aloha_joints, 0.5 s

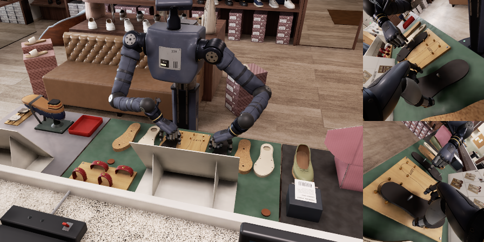R joints 34 8 -55 101 53 -80 -30, 389 100 49, 1 -1 -100, -8 100 -1, 54, tips 15 0 125, 15 94 126, 7 43 74, -10 40 66, -21 39 60. L joints -11 51 7 107 89 -86 -77, 353 347 31, 0 -1 -100, -8 100 -1, 54, tips 15 0 124, 15 -94 125, 6 -43 75, -10 -40 66, -21 -39 59. Torso joints 733. Camera 1548 599 988, -78 -30 -55, -34 94 -1
[-0.188, 0.894, 0.130, 1.859, 1.548, -1.509, -1.339, 0.57, 0.015, 0.000, 0.124, 0.015, -0.094, 0.125, 0.006, -0.043, 0.075, -0.010, -0.040, 0.066, -0.021, -0.039, 0.059, 0.597, 0.147, -0.967, 1.755, 0.921, -1.392, -0.523, 0.56, 0.015, 0.000, 0.125, 0.015, 0.094, 0.126, 0.007, 0.043, 0.074, -0.010, 0.040, 0.066, -0.021, 0.039, 0.060, 0.733]

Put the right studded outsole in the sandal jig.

[-0.188, 0.894, 0.130, 1.858, 1.548, -1.509, -1.339, 0.57, 0.015, 0.001, 0.124, 0.015, -0.095, 0.125, 0.006, -0.043, 0.075, -0.010, -0.040, 0.066, -0.021, -0.039, 0.059, 0.615, 0.136, -0.979, 1.744, 0.899, -1.415, -0.501, 0.58, 0.015, -0.001, 0.125, 0.015, 0.095, 0.126, 0.006, 0.043, 0.075, -0.010, 0.040, 0.066, -0.021, 0.039, 0.060, 0.733]
